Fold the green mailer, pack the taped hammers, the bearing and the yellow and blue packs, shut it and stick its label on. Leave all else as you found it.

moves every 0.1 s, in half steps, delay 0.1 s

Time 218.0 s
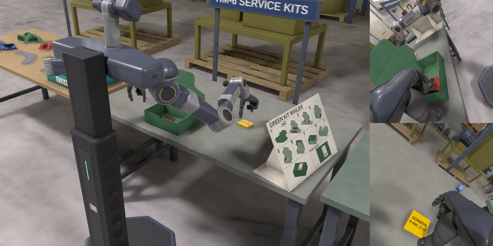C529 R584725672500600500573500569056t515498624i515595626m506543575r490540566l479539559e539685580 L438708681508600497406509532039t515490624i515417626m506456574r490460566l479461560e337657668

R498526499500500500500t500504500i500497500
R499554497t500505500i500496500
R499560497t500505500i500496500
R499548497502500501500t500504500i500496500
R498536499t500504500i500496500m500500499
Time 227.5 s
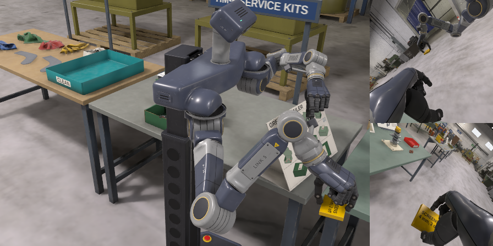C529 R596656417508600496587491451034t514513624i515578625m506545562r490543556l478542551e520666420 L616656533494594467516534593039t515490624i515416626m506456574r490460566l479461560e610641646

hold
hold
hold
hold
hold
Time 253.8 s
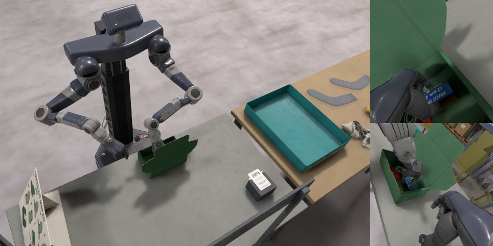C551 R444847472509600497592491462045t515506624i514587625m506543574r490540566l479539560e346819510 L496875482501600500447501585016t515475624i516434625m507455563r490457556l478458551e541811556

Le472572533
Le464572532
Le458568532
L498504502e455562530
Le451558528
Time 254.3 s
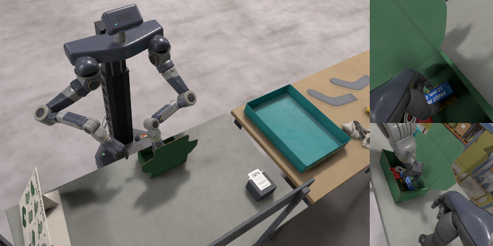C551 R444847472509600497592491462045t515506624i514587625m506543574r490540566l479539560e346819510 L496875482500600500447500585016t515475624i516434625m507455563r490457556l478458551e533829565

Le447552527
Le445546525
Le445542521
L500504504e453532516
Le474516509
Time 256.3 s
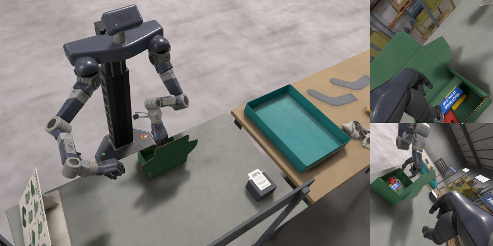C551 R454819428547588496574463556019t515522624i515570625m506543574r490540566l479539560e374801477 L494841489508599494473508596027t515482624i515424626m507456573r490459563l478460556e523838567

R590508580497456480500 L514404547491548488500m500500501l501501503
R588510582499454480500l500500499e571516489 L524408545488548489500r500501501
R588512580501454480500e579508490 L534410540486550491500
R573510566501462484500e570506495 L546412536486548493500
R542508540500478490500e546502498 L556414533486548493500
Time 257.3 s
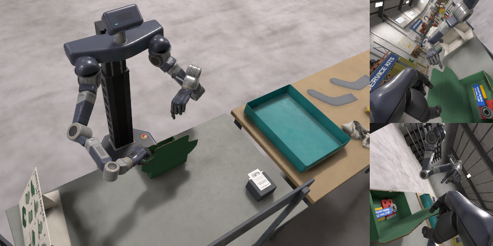C551 R483822453561576522528453583021t515522625i515572625m506543574r490540567l478539559e398806474 L520795505502592460561530573028t515482624i515424626m507456574r490460566l479461560e546823577

L599494485484550501500
L589524474484548501500
L570552465484548503500
L546574460484548503500
L522590461484548505500
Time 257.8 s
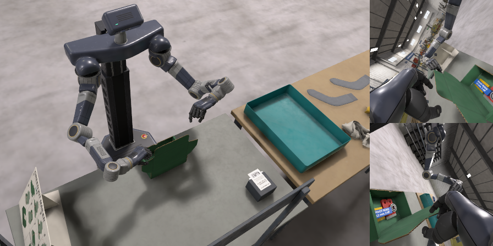C551 R483823454561576522529453583021t515522625i515572625m506543574r490540567l478539559e398806474 L542800498478584451585541532028t515482624i515424626m507456574r490460566l479461560e548818576

L502598468486548507500
L489598473486548507500
R498498502 L487576481488536505500
L490534492
L496506502500502498500
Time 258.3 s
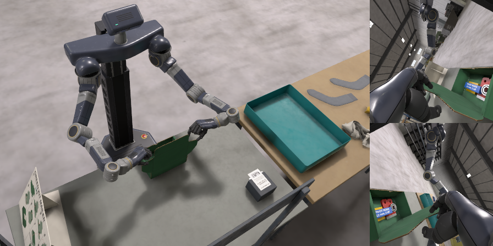C551 R483823453561576522529453583021t515522625i515572625m506543574r490540567l478539559e398806474 L541823490453576454587549492028t515482624i515424626m507456574r490460566l479461560e545816566

hold
hold
L500500502500500500500
R500504502 L500502500t500496500i500504500
R500524502 L500520498t501491499i501510499m500500499l500499499
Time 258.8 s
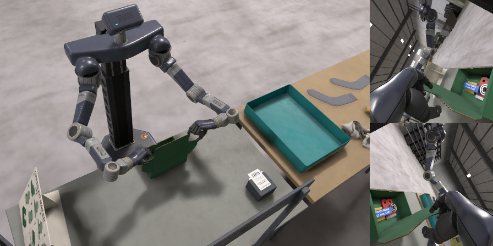C551 R483823453561576522529453583021t515522625i515572625m506543574r490540567l478539559e398806474 L541824490454576455587548492027t515482624i515424626m507456574r490460566l479461560e545816566

R500546502500504500500 L500538498498500498500t500497500i500503500m499500500l500499500
R498546502500516500500 L498542502498488498500t501489498i501511498m500500499r500500499l500500499
R496534504500530500500 L498534506500472500500t499502500i499497500m500500501r500500501l500500501
R494520508502540502500e434550533 L496520510502458500500r500500501e479568559
R493510512504548502500e430550539 L491510512504450502500
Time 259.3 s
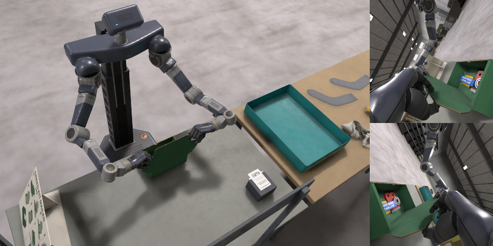C551 R483833453563576513542452577021t515522625i515572625m506543574r490540567l478539559e393814478 L542833490461577449588547504016t516474624i516432625m506456574r490460566l479461559e542823570

R495502514508550504500e436546545 L489504512508450506500
R497500516512550507500e446540545 L488500507510450508500
R499500518514550505500e452534544 L486500505512450509500
R501500518514550505500 L484500505512450511500t502500501
R503500520516550505500i499500501 L482500505509450512500
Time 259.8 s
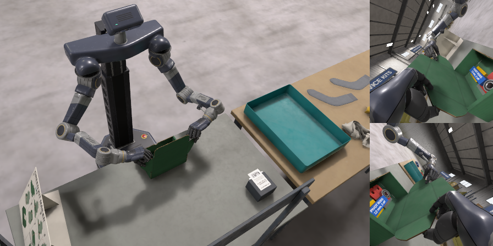C551 R482834456560579490574450545022t514521625i515572625m506543574r490540567l478539559e376826490 L540834492483580443572550548023t513479624i515428625m506456575r490460566l479461560e532840585

R503500520518550503500t502501499 L480500503509450514500t503499501
R505500520518548501500 L480500501509450516500t504498500
R507500518518548499500 L480502501507452516500t504497500
R507500520518548497500t503501500 L480502501505452516500t503496500i499499501
R509500520518548497500i500500499 L480500501503452518500
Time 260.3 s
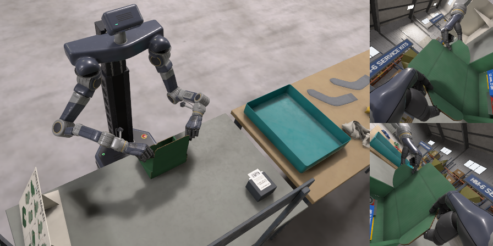C551 R483834460551583478585447498021t514521624i515572626m506543574r490540567l478539559e369830498 L536834493498584445534552578023t514480625i515428625m506456574r490460566l479461560e517849592

R511500521518550495500 L480500499501450518500t503496499
R511500519518550495500 L480502497501450518500
R509500516516550493500t504501500 L478502497501452518500
R509502514514548493500 L480500497499456516500
R506502510508530496500 L486500497498472510500t503497500
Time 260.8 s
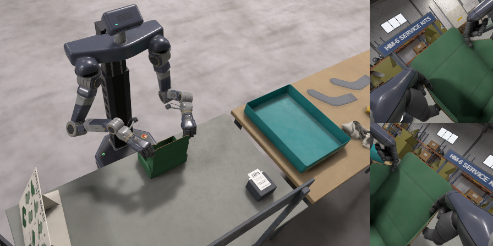C551 R486833464545584469569445453021t514521624i515572625m506543574r490540567l478539559e380845512 L531834492509585448487553584021t515478624i515428626m506456574r490460566l479461560e503854595

Rt504502501 L494500500i499499499
R498504502502502502500t501504500i500498500r500500499 Li500499499
Rt501509499i501492499m500500498r500500497l501500498 Lt503498500
Rt500499500i500501500m500500501r500500499l501500500
R500496504t501494500i500506500r500500501 L498496504502498500500t503503500i500497500
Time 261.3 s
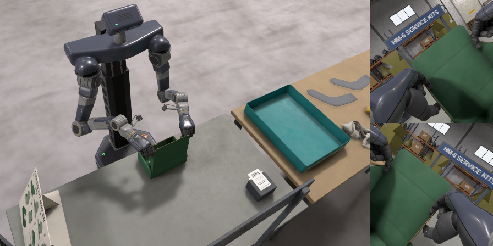C551 R486834464543584468564447445015t515525624i516567625m506543573r490540565l479539558e386848516 L530834492511585448478553582021t515477624i515427625m506456575r490460566l479461560e501854596

R486468507508504502500t501483500i499515501 L499468516506496508500t503512500i500490500
R472440507518508505500t502483500l500500501e501464428 L505438528511492515500t503514499i500489500
R472442495526520507500t502486499e516448407 L519442523519480519500t502512499i500490500
R481462477531534512500 L530462507525468523500t501508499i500497500
R490476465533540514500t500502500 L536476496527460525500t498501500i500501500
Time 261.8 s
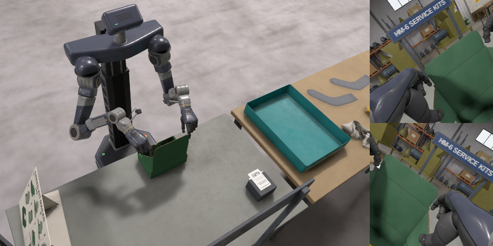C551 R481824465538589475561456434041t516507624i515582626m506543575r490540566l479539560e387842503 L532824496507589456467544584039t518490624i515416625m506456575r490460566l479461560e511851588

R492480464533540514500t499506501 L538482494527458523500t498497501
R492482464531542514500 L538482494525458523500t498496501
R492482466531542514500 L536482494523458525500
R498484466534540508500 L533484488519458527500
R506486464534540502500 L529486479515460531500
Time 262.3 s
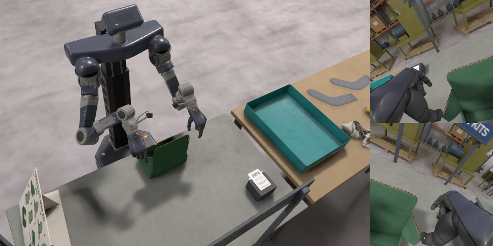C551 R478819454520598497529491405038t515510625i515582626m506543575r490540566l479539560e402827485 L543819495495598481426509567038t515490624i515417625m506456575r490460566l479461560e525837567

R508486464534540498500 L529486477512460533500
R510486464534540496500e541458482 L529486477512460533500
R516488467534540494500e541458484 L523488473508460532500
R525488473532540494500 L514488465506460532500e518444467
R545488488526532491500 L492488454503468526500e513448471
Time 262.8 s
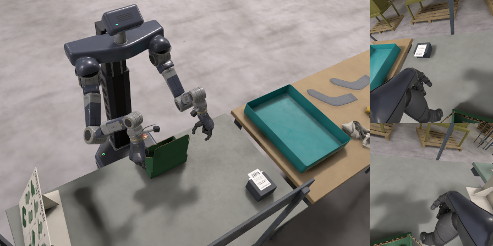C551 R482816445527594521492524403037t515510625i515582626m506543575r490540566l479539560e415815480 L549816487469594485409476534038t515489624i515417625m506456575r490460566l479461560e528823553

R562490503518520491500 L476490449499480520500
R543496522508508494500 L463494468497492512500
R514498537 L460496498e529490517
R492500544 L463500524e570488551
R482502545e476510497 L470504541e571484557
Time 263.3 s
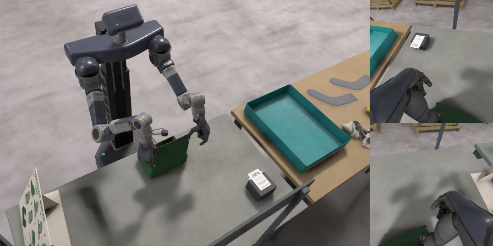C551 R492814449535589528481536409037t515510625i515582626m506543575r490540566l479539560e425810480 L541814479460590481409464522038t515489624i515417625m506456575r490460566l479461560e531814549

R478504543e455496482 L472506543e558486553
R476506543e449488478 L470506541e546486546
R474506543e453486482 L468506541e538486540
R474504543e457486486 L470504541e532488538
R476510541500498498500e464500494 L472510541e524496535
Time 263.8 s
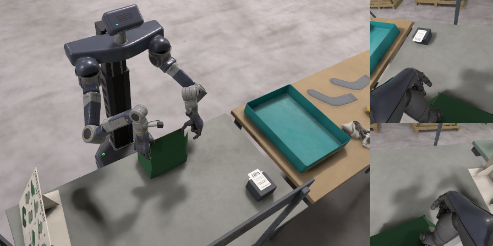C551 R487816460535590527481535408036t516511625i515582626m506543575r490540566l479539560e414810477 L534816489460590481409464522038t515489624i515417625m506456575r490460566l479461560e546811562

R476516539500498496500e468516502 L474516539496502500500e518504537
R476520539498498496500e468516502 L474520537t499501500e516508539
R478524537496498498500t497498500e464510500 L476524535496504500500e516508539
R482532533498498498500t497497499e462508502 L478530531496504500500t498501500e514508541
R485538527498498496500t496497499e460510504 L483536527496502500500e512508541
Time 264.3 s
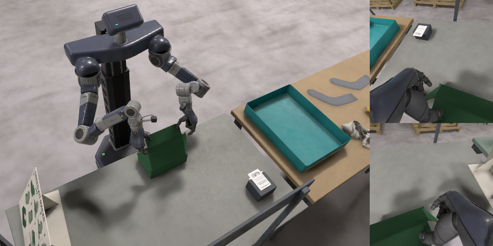C551 R481821471538589526483534408036t517512625i515582626m506543575r490540566l479539560e404812477 L527821499460589478409466524038t517489625i515417625m506456575r490460566l479461560e551811573

R487544517500500498500e462508504 L489542519498498502500t497501499e510508537
R490548510504502500500t496497500e466506502 L495548512500496504500e506506532
R492544502508508498500e470502503 L502544508502492508500t496501500e507502528
R494540496514516495500t496500500e474502505 L506540506503484514500e501510522
R490530496522526493500e478506507 L508530508503474522500e495516518
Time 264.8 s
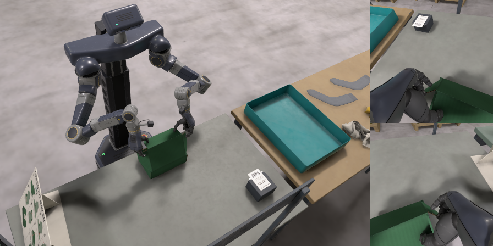C551 R478833473541587528480539410040t515508624i515582626m506543575r490540566l479539560e394814478 L525833503457587475410461520040t516491624i515417625m506456575r490460566l479461560e554813583

R488520499528530493500t498502500e480502503 L506520510505470528500e501506518
R504508506518524495500t499503500e498494498 L494508500503476520500t497497500e502496500
R521500513506514498500t500503501i500499500e522492493 L481500485502486506500t499498500i500502500e497492476
R533496518504508500500t504508501i501492500m500500498r500500499l500500499 L473496477500492502500t503492500i501509500m500500499r500500499l500500499e494494464
R535498516504504498500i501489500m500500497r500500497l500500498 L473496475500494502500t504494500i501511500m500500497r500500497l500500498e494496466
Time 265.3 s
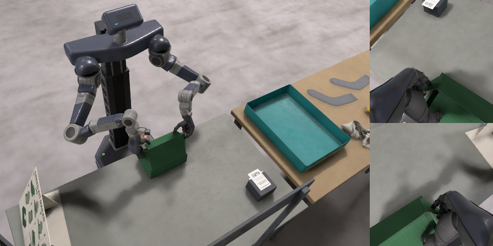C551 R479836474551580532465553423041t512508624i514586625m506543575r490540566l479539560e392813478 L525836503449580468416446501041t512492624i515415625m506456575r490460566l479461560e554814585

R526498509502502498500l500500497 L483496481t504494500i501510500l500500497
Rt501505499i501493499m500500497r500500497 Lt502495500i501509500m500500497r500500497
Rt501505499i501493499r500501498l500501498 Lt501495500m500500497r500499498l501499498
Ri501492499m500500497r500501498 L494498500t501495500i501508499m500500497r500499498l501499498
Rt500505500m500500497r500501498l500501498 Lm500500497r500499497l500499498
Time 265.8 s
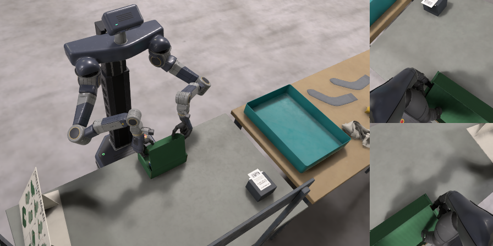C551 R484836476552579532463555425030t515516624i515579625m506543570r490541562l478540556e397813477 L521836499449580467416446498031t515485624i515422626m506456570r490460562l479460556e553813580

R494504510496488496500t500503500r500500497l500501498 L490504508496512500500t500498500i500506499l500500498
R481514519490472492500t500501500i500496500m500501498 L483514523490528498500t500499500i500504500
R473524527487464487500m500501500r500500499l501500500 L480524533482536493500t499500500i500503500m500500501r499500500l500501500
R471532531483464481500t499500500i500499500m500500501r500500501l501499501 L482532537474536491500i501502500r499500502l500500501
R473538529481470479500m500500502r500500502l501499502e423550552 L484538537472528491500t499500500m500500502l500500502e478552593
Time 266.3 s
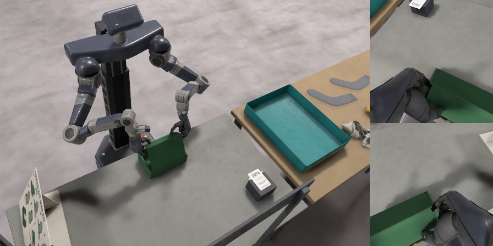C551 R480840480551578537483551416030t515515624i515577625m506544567r490541560l479541554e389818481 L519840504445578470416449520031t515485624i515423625m506456568r490459560l478460554e552818588

R477540527479480477500t500501500i500499500m500500503r500500502e425550562 L484540533470520491500i501501500m500500502r500500502e465554596
R485530519485490483500t501501500r500500502l500500502e447538554 L487530521478512493500i500501500m500500502r500500502l501501502
R494512510492496492500m500500502r500500502e479518527 L492512510490504498500t500499500m500500502
Rt500501500i500499500 Lr500500502
Rm500500501r500500501l500499501 Lm500500501l500500501
